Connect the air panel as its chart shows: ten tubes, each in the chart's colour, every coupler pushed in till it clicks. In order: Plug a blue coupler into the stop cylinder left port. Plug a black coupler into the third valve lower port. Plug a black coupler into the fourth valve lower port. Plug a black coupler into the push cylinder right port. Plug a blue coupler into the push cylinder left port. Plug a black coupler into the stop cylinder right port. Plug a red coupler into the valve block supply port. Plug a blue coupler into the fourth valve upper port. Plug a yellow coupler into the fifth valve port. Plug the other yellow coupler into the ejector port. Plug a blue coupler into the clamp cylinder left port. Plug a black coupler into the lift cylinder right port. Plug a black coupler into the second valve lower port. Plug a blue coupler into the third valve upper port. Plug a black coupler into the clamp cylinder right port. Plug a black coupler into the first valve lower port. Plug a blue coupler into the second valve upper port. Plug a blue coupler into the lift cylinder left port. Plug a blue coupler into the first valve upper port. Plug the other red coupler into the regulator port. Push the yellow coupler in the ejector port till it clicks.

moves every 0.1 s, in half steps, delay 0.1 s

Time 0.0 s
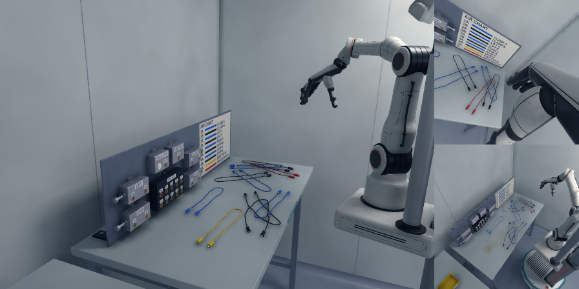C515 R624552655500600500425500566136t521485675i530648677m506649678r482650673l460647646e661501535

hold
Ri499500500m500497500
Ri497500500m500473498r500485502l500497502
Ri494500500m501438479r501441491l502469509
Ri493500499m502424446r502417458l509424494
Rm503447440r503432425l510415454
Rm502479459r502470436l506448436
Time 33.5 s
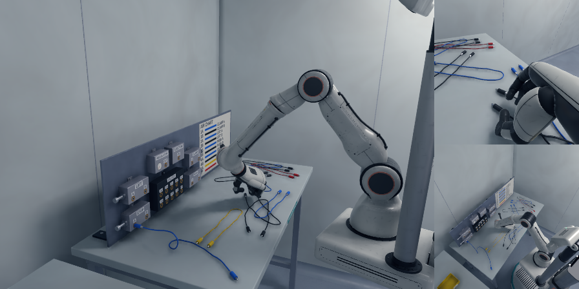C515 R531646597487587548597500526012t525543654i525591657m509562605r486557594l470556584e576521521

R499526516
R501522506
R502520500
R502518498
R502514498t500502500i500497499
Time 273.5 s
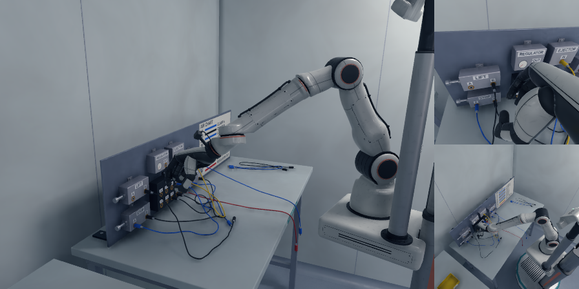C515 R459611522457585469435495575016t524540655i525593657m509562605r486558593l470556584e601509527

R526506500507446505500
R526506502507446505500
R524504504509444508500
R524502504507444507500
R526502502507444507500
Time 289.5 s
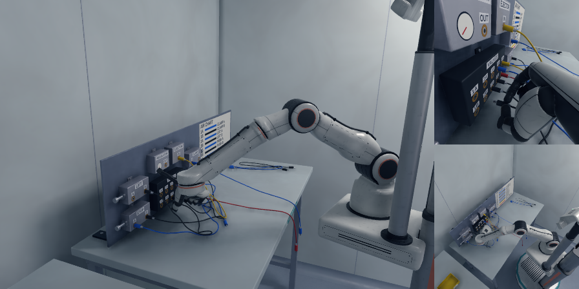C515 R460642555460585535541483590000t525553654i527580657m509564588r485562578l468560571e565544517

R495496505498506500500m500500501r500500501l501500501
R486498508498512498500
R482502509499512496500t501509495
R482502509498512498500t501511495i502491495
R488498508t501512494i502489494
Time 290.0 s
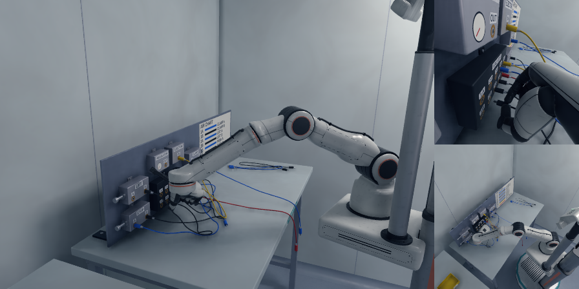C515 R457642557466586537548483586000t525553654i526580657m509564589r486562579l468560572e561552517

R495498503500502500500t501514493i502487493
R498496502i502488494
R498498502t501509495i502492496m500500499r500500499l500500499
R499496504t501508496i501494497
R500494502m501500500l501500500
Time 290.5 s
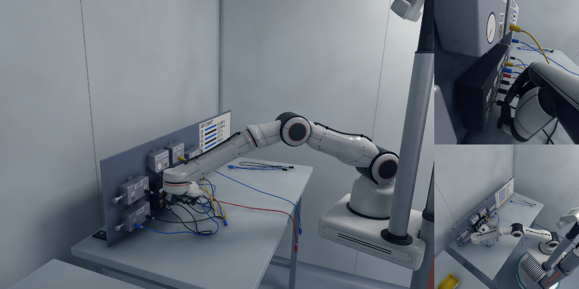C515 R455642557466587537549483585000t525553654i526580657m509564588r486561579l468560571e559555518

Rm500500501
Ri501492496
R502496502
Rt502510495i502491496
Rt502512494i502489495
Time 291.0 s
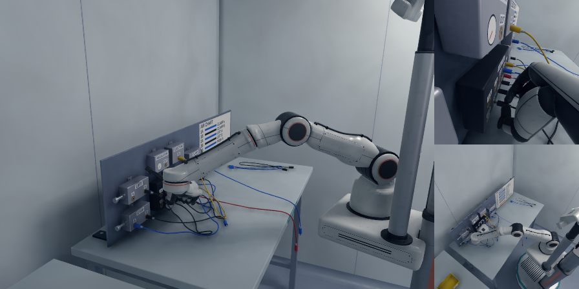C515 R455642557466586537549483585000t525553654i526580657m509564589r486561579l469560572e560555518

R500496502t502514493i502487494
Rt503516492i503486493
R497496504t503517490i503485491
hold
R497494504
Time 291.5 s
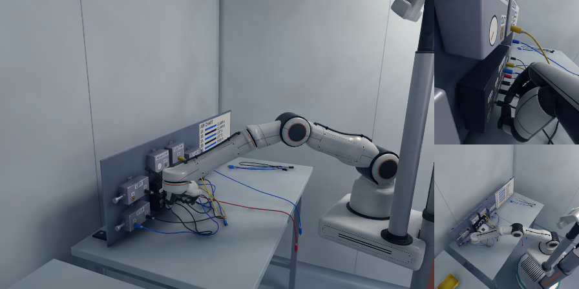C515 R454642558466587537549483585000t524553654i526579656m509564589r486561579l469560572e559555518

R497494504t503517491
R495494505
hold
R495494503
R493494503
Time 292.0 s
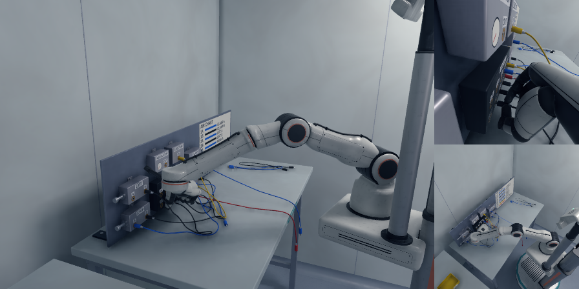C515 R454641558466587537549483585000t524553654i526579656m509564589r486561579l469560572e559556518

R493496505
R493496505
R493496505
R493496505
R493496507
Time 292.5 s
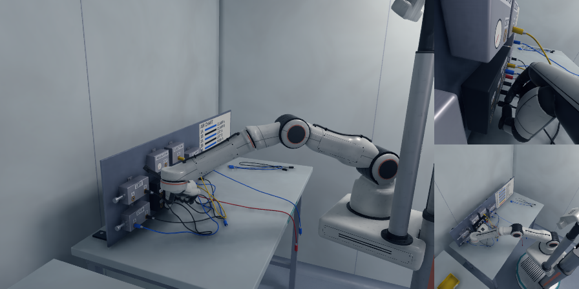C515 R453641558466587537549483585000t523554654i526580657m509564589r486561579l469560572e559557518

R491496507
R491496507
R491496507t506516491
hold
R493496505
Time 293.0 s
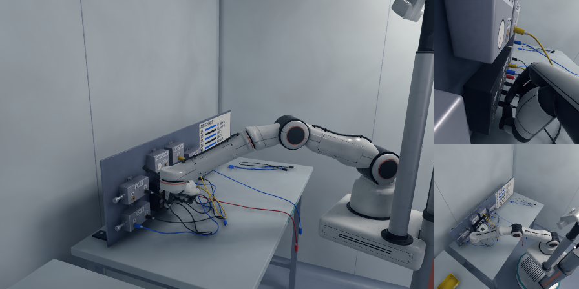C515 R452641558466586537549483585000t522554653i526580657m509564589r486561579l469560572e558558518

hold
hold
R500496502t506513493i503487493
R502496500t502505498i501495498
R502496500t500499500i500501500
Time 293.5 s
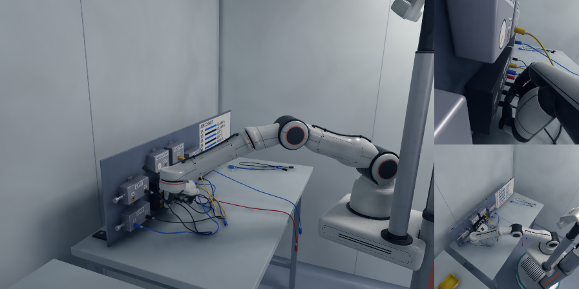C515 R452641558466586537549483585000t523554654i526580657m509564589r486561579l469560572e558558518

hold
R502498500t500498500i500502500
R504498499t500497500i500502500
R511492496t500494500i499506500m500499502r500499501l500499501
R515486493t501492501i499508500m500499508r500498506l501498505
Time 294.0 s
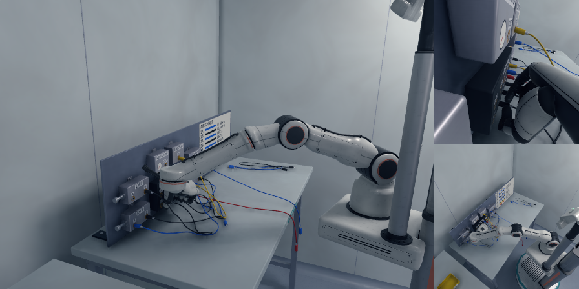C515 R453641558466586537549483585003t522550654i526584657m509564589r486561579l468559572e559557518

R525478486m500497510r500498505l502496506
R531478483t501496501m500498510r500498509l501499506
R522482490t501499500m500500508r500499506l500499503
Rr500500505l500500502
R502498500t501500500m500501503r500500503l500500502
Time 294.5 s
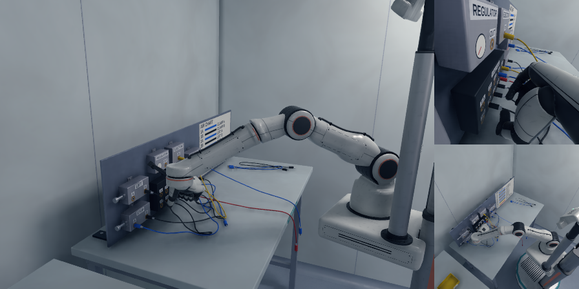C515 R457637555466586537549483586011t524543654i525591657m509562604r486558590l469556579e562550517

Rr500500503l501500502
R504496499m500500501l501500502
R515486493r500499502l501500502
R529474487l500500502
R538454482500492498500r500499501l500500502
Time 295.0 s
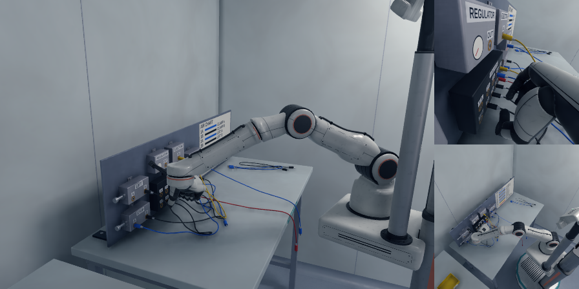C515 R460634554466586537549483586012t524543655i525591657m509562605r486557593l469556583e564546516

R540440481501482496500
R538426480499466494500l501499501
R532426481499454494500
R531432483501448494500
R533444485501444496500
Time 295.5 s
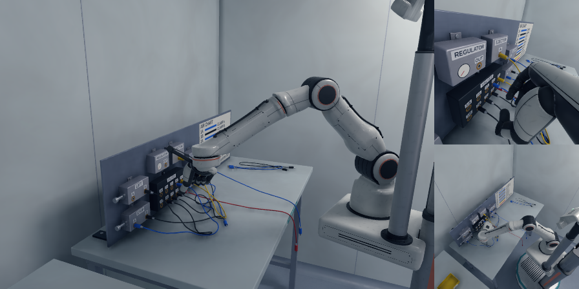C515 R469617548459588524515481597012t524543655i525591657m509562605r486557594l470555584e585521518

R532458491498442498500
R533468496498442498500
R535478500498442500500
R536484502498442502500
R538488505496440499500
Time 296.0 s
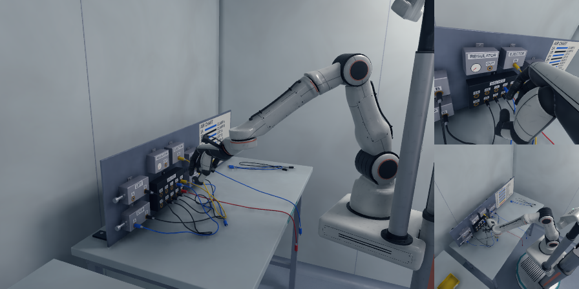C515 R477609545454589499461481590012t524543655i525591657m509562605r486557594l470555584e611505527

R537492506494440499500
R539496507492442499500
R541498507492442497500
R541496507492440497500
R541496509492442497500
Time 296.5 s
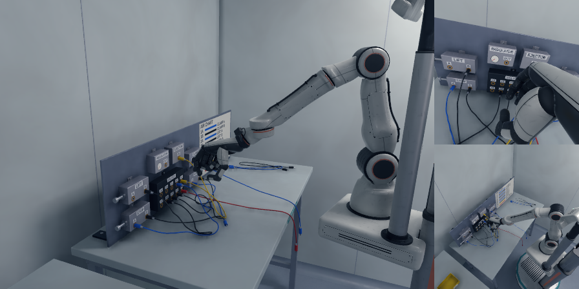C515 R488608544465589470417486555012t524543655i525591657m509562605r486557594l470555584e625502532

R543502511491442494500
R541504511491442492500
R538506513492446490500
R534506512492452490500
R528508513493462491500
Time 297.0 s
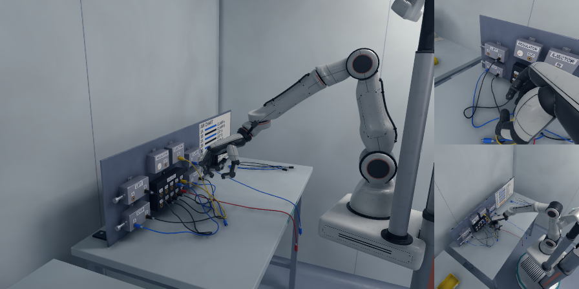C515 R501610545492588453400495507012t524543655i525591657m509562605r486557594l470555584e619504540

R522512512495470491500
R515526509495480495500
R509546508496488497500
R505570505498494498500
R502586502
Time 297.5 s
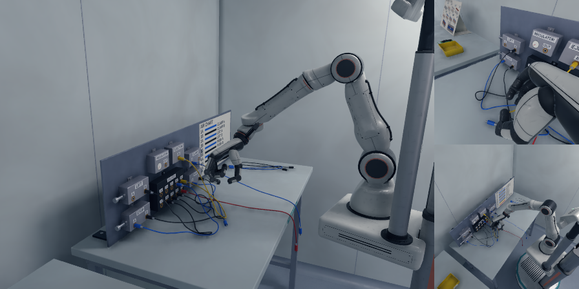C515 R505621546505587450401500489012t524543655i525591657m509562605r486557594l470555584e609508546

R502588502
R502582502
R502570500
R502550500
R504526501
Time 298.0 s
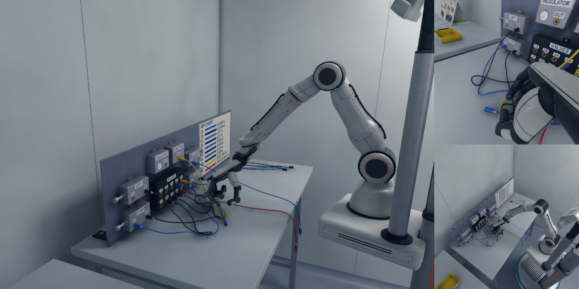C515 R505642546506586450401500489012t524543655i525591657m509562605r486557594l470555584e598515553

hold
R502498500
hold
hold
hold
R503500480500498500500
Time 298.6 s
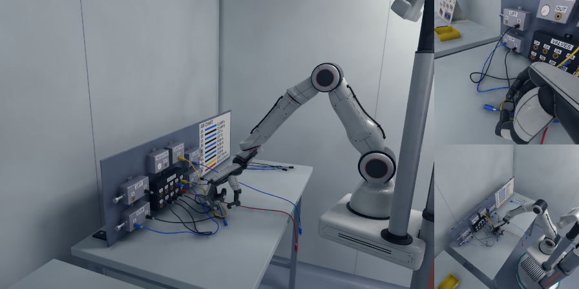C515 R505643547505587450401500490012t524543655i525591657m509562605r486557594l470555584e598515553

R506504463
R507512459500498500500
R506518463500498500500
R505524472500498502500
R503526482500498502500
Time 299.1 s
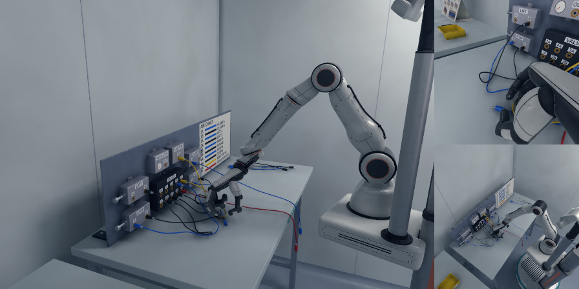C515 R506647537506587451401500487012t524543655i525591657m509562605r486557594l470555584e596515550

R503524494
R502522500
R502516500500500500500
R504512501t500503500i500497500
R504506501t500505500i500494500
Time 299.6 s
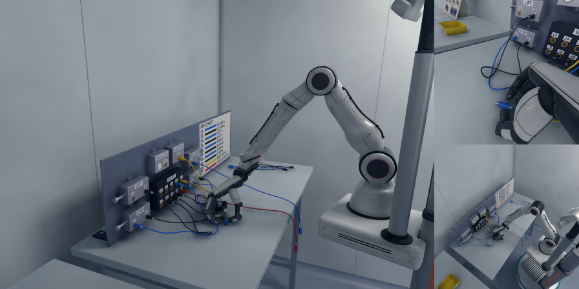C515 R506653536507587451401500487011t524544655i525590657m509562605r486557594l470555584e592518551

hold
Ri501495500
Rt500502500i501495500
Ri500495500
Rt499503500i500495500
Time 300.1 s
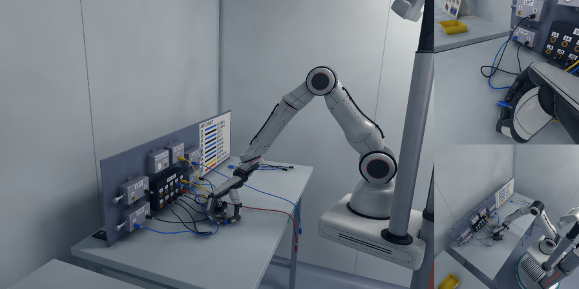C515 R506653536507587451401500486001t525549654i526581657m509562605r486557594l470555584e592518551

Rt499503500i500495500
Rt499499500i500499500
Rt500503499i501496498m500500499r500500499l500500499
Rt500507497i501493496m500500496r500500496l501501497
Rt501510496i502491495m500500495l501501496
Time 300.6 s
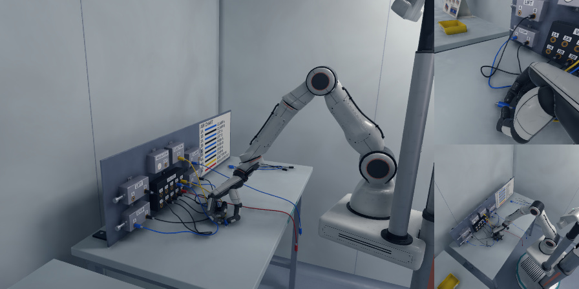C515 R506653536507587451401500487000t525550654i526578657m509562603r486557592l470556583e592518551

Rm500500495r500500496l501501496
Rm500500496r500500496l501501496
Ri501492496m500500496r500500496
Rm500500496r500501496l500501497
Rm500500496r500501496l500500497
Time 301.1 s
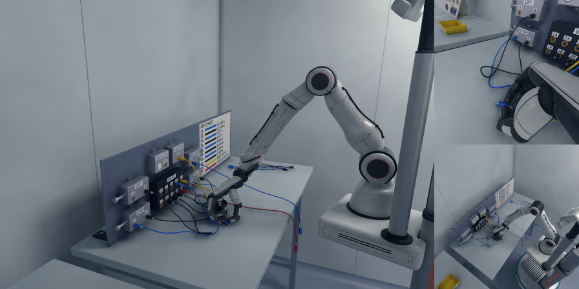C515 R506653536507587451401500487000t525551654i526578656m509562596r486557586l470557577e592518551

Rm500500496r500501496l500501497
Rm500500496r500501496l500501497
hold
Rm500501497r499502498l500501498
hold
hold
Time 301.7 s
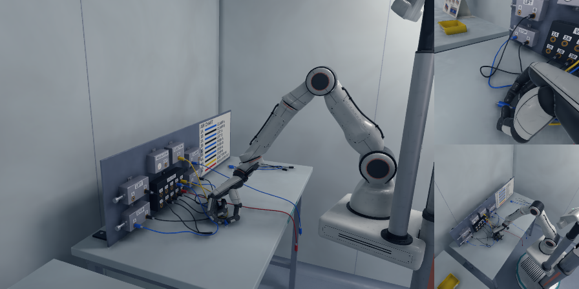C515 R506653536507587451401500487000t525551654i526578656m509563589r486560580l469559572e592518551

Rm500501499r500502499
R502494498t501513495i503488494m500501501
R503480496t501517492i503484491m500500501
R504466489504504503500t502516493
R507458473511512508500t501512495i499488494m500500499r499501499
R509462459519520509500t501510496i496491496m500501498
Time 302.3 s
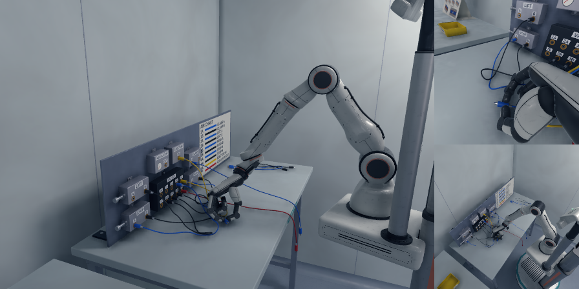C515 R506648535504588452401499489000t524551655i532577656m509564590r486561580l469559572e598513547

R512474453523530506500t502512494i498489494
R516480456520536499500t502513494i502487493r500500499
R516474464515542493500t503515493i503485492m500499500
R511462473510548490500t503517492i503483491
R503450480506554489500t503519491i503482489
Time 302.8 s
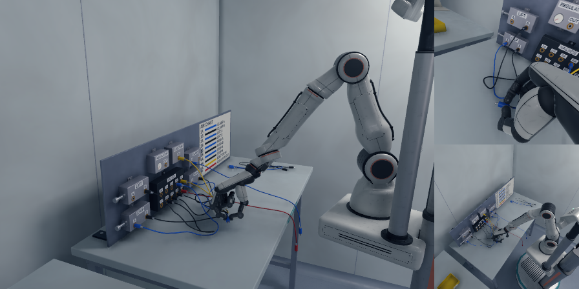C515 R508641525491595469403499522000t524552655i527577657m509564588r486561579l469559572e616504532

R496448487502556490500
R485452493499558494500
R477464504502558498500
R469464517505558505500
R465462528510556510500
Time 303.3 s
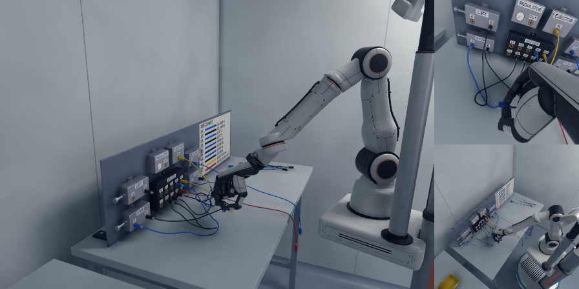C515 R504629524481595477429503570000t523552655i526577658m509564588r486561579l469559572e622502527

R461460538518552515500
R456462545527550519500
R451466548533546522500
R447472550539544523500
R444480553543542520500
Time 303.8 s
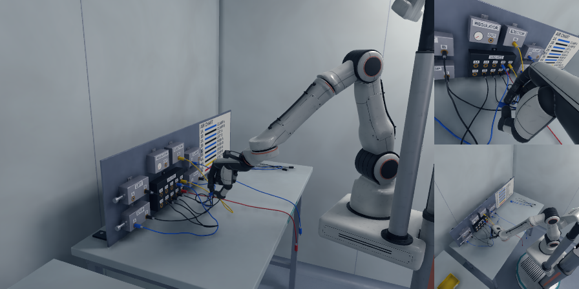C515 R491619537462592510469477592000t523552655i526577657m509564588r486561579l469559572e608507521

R442488555538542517500
R441496557526548517500
R445504558507550517500
R454514553487546518500
R464518546474540520500
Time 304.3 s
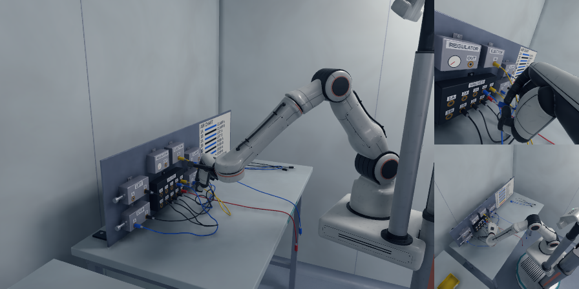C515 R476617554463582544514458590000t523552655i526577657m509564588r486561579l469559572e582523516

R473520538472530520500
R474524530477522516500
R473532526482514511500
R472536522489508506500
R477534518495504503500
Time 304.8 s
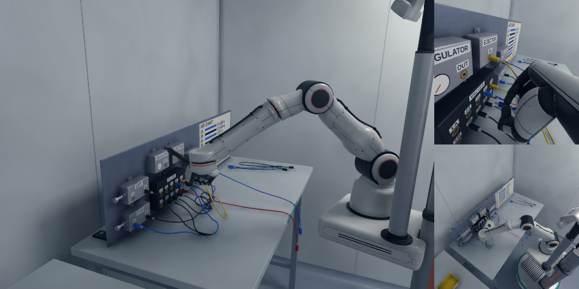C515 R468626562461585535540481590000t523552655i526577657m509564588r486561579l469559572e573532521

R484524509
R495510503
Rt503518491i504483490
Rt503514494i503487493m500501500l500501500
Rt502509496i502490495
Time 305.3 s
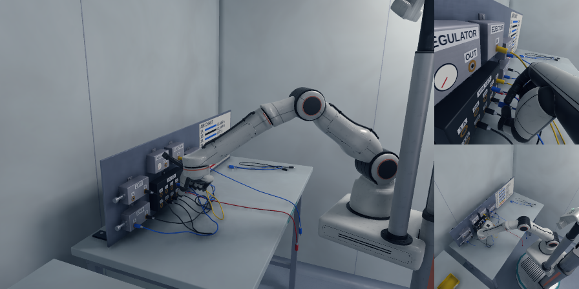C515 R465630564461585535541482590000t523552655i526577658m509564588r486561579l469559572e571535521

hold
hold
R497496504498502500500l501499500
R491496507498506498500
R484498509497508495500
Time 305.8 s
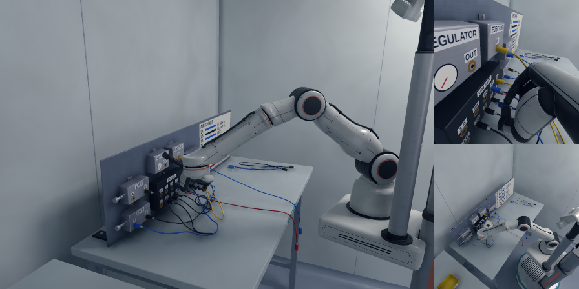C515 R464630564461586535542483589000t524552655i526577658m509565588r486561579l469560572e570536522

R482498511497508493500t502510495
R484498511497508495500t502512494i502488493m500499501
R486498508499506496500t502514493i503486492
R491496507t502516492i503484491
R495496505500500500500
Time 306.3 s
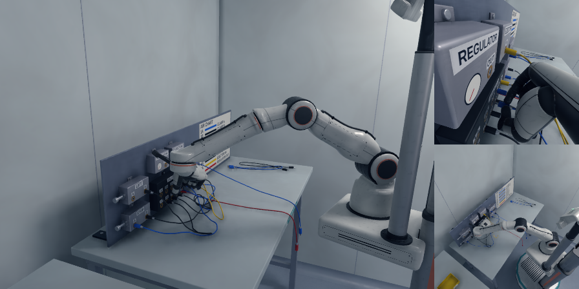C515 R459630567469588535547482586000t524552655i527577658m509564589r486561579l469559572e564544523

R499498504500500502500t502512495i502489494m500501499
R500498502t502510496i502490495
R498496502
R498494502t502511495i501489494
Rt503513493i502487492m500499501
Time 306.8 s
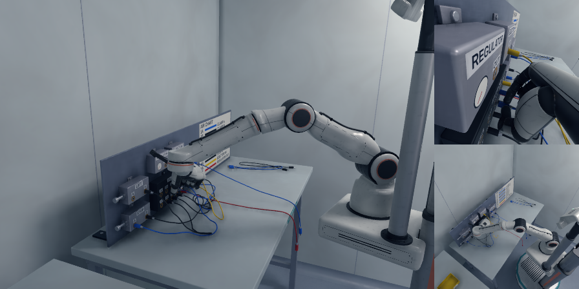C515 R458630567468588535547483586000t524552655i527577658m509565588r486561579l469559572e564545523

R500496502t503515492i503485491
Rt503517492i503483490
Rt503518491i501481488
Rt504519490i499481487
R502498500t505518491i503483489
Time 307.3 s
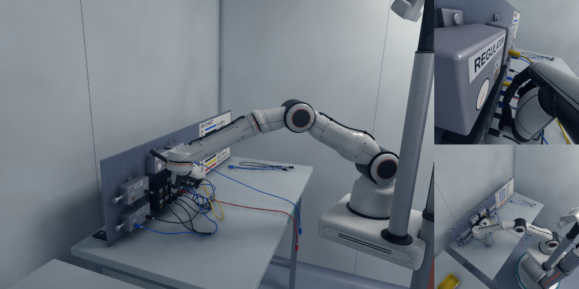C515 R458630567468588535547483586000t522552655i526577658m509564589r486561579l469559572e564545523

R500496502t506519490i504481488
R498494502
R496494501
R496494501
R494494501
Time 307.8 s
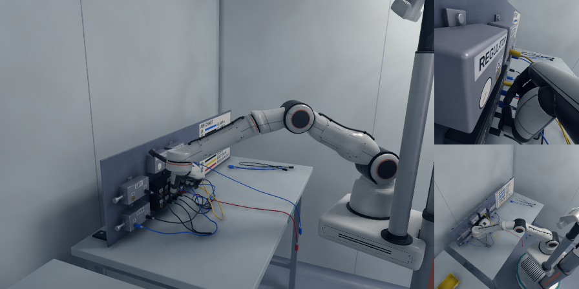C515 R458630568469588535548483586000t522552655i526577658m509564589r486561579l469559572e563546523

R494494501
R494494501
R492494501
R491494503
R491494503
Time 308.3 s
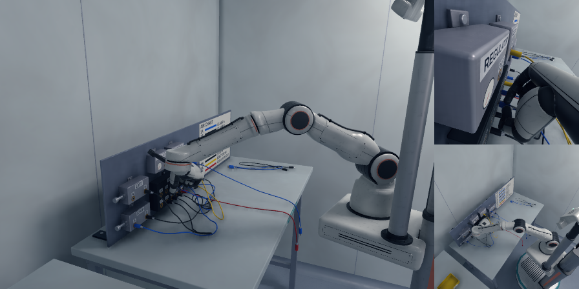C515 R457630568469588535548483586000t522552655i526578658m509564589r486561579l469559572e563547523

R491492503
R489494502
R489494504
R489494504
R491494503t505519491
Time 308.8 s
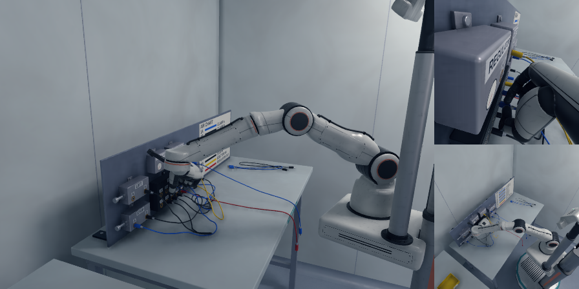C515 R456630568469588535548483586000t522553655i526578658m509564589r486561579l469559572e562548523

R494494501
hold
hold
R498496502t503511495i502488493
R500496500500500500500t500502499i500498499
